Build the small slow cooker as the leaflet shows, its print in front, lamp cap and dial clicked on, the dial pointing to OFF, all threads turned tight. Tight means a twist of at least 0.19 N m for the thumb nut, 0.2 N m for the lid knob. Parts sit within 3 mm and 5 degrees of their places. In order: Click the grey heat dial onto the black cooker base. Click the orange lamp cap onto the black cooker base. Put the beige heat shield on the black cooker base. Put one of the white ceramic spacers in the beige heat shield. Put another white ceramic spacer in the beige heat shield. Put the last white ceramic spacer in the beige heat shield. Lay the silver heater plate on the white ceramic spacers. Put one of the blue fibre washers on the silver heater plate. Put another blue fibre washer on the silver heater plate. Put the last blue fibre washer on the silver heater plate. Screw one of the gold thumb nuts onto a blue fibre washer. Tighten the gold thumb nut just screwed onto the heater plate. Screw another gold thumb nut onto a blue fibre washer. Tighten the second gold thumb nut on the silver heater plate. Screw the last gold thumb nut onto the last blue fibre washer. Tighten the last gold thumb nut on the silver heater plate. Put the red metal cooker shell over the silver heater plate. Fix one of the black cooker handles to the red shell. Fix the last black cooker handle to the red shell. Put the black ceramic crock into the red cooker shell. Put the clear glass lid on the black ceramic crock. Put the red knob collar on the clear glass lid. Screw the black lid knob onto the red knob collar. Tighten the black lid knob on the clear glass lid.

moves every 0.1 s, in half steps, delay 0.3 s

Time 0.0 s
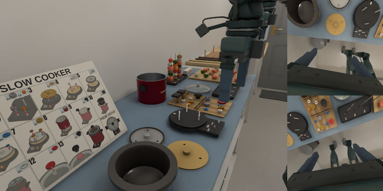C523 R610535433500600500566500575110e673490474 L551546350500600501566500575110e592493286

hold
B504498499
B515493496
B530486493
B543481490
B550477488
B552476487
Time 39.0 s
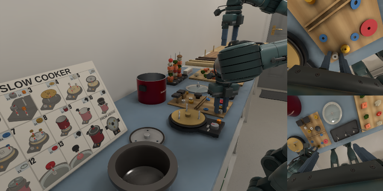C523 R600535472500600500570500571110e664491509 L579600425500600500599500515026e555529355

hold
hold
hold
hold
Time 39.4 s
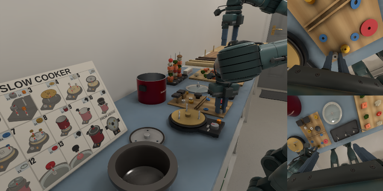C523 R600535472500600500570500571110e664491509 L579600425500600500599500515017e555529355

L497480499
L488460500
L456452498
L420454495502498499500
L399456492e508472471
L395460492500498500500
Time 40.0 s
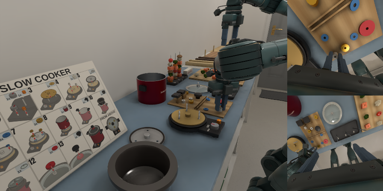C523 R600535472499600500570500571110e664491509 L575593425499600500599501515017e555527353

L395462492500498500500
L399464492500496500500
L420472495
L447482496
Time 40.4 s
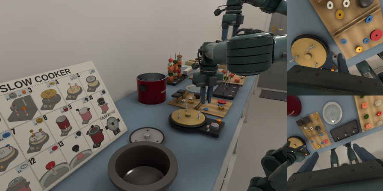C523 R600535472499600500570500571110e664490509 L553584423501600500599499516017e556522348

L474490500
hold
L500500500
hold
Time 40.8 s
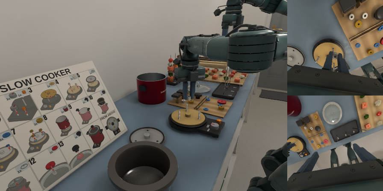C523 R600535472500600500570500571110e664490509 L541580422501600500598499517017e556521348

hold
hold
hold
L502502499
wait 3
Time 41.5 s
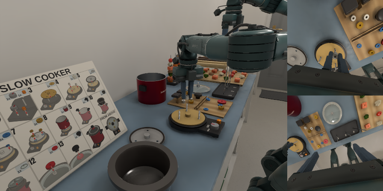C523 R600535472500600500570500571110e664490509 L541580422500600500598500517017e556521348

L501508497
L503518493
L501522494
L501520497
L500518500
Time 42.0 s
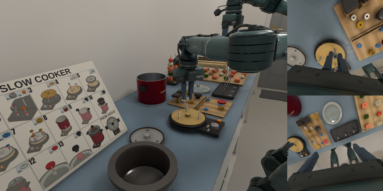C523 R600535472500600500570500571110e664490509 L541582421500600500598500517017e556521347

L500520500
L500530500
L500538500
L500538500
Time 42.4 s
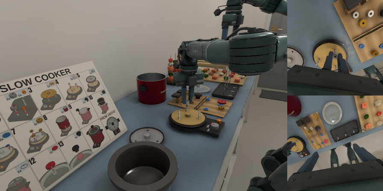C523 R600535472500600500570500571110e664490509 L541586421500600500598500517017e556523347

L500528500
L500516500
L500504500499500503500
hold
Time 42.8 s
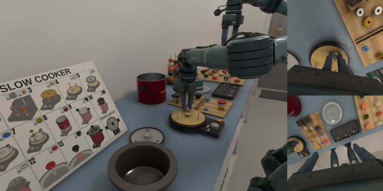C523 R600535472500600500570500571110e664490509 L541594421500600500598500517017e556525348

hold
L500502500499500498510
L500502500499500498508
L500500500500500500500
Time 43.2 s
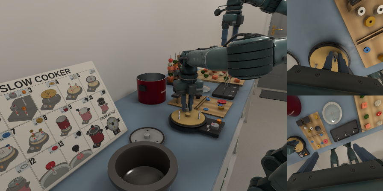C523 R600535472499600500570500571110e664490509 L541594421499600500598501517017e556525348

hold
hold
hold
hold
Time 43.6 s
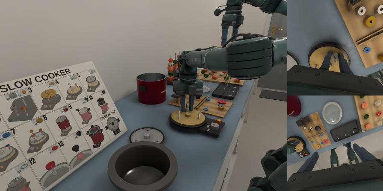C523 R600535472500600500570500571110e664490509 L541594421500600500598501517025e556525348

hold
L500484500
L499466503e499482498
L503442512
L508432523
L519452552
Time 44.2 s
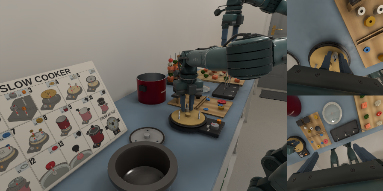C523 R600535472500600500570500571110e664491509 L541592421500600500598501517025e556524348

L528480580500502500500
L532496594
L532500594500502500500
L532506594500502500500e494502590
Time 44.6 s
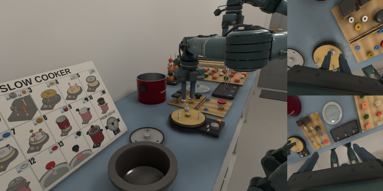C523 R600535472500600500570500571110e664491509 L544581429500600500599501517025e554521356

L530514590500502500500e500500591
L528532580
L521548562501502502500
L512550537
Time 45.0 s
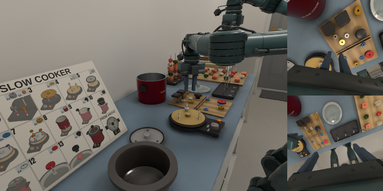C523 R600535472500600500570500571110e664490509 L551582449500600499599500516025e552522376

L504538514
L501520502
hold
hold
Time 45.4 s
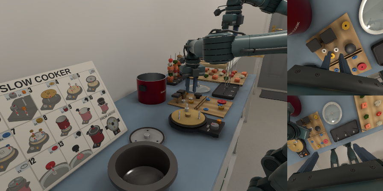C523 R600535472500600500570500571110e664491509 L556591460500600499599500515025e554526385

L500500500
L500502500
L502510499
L503518501
L503526501
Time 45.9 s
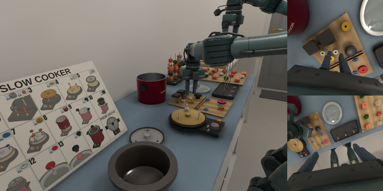C523 R600535472500600500570500571110e664491509 L556592460500600500599500515025e554527385

L500532500
L500528500
L502520499
L500510500
